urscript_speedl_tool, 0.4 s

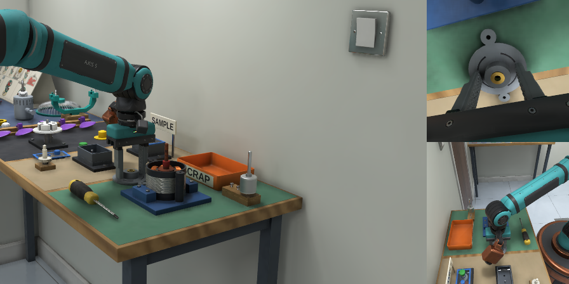R -187 418 1291, 0 100 0, -78 0 -63, 54. Camera 442, 1 25 97, 100 -4 0

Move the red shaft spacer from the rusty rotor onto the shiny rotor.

speedl(in_tool([0.123, -0.001, -0.140, 0.02, 0.00, 0.00]), a=5)
rq_move(191)
